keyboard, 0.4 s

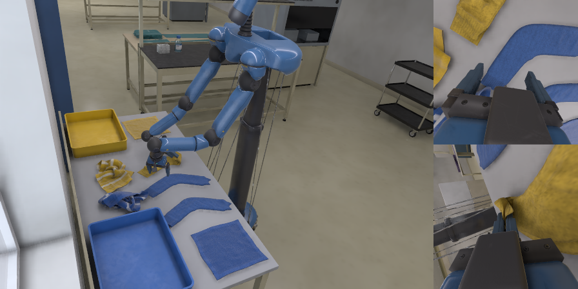R -134 1188 1672, 85 49 -19, -50 87 -2, 8. L -203 1124 1420, 8 96 25, 99 -4 -17, 94. Base. Camera 2045, 6 54 84, 99 -11 0

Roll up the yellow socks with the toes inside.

R> a8 f2 x1
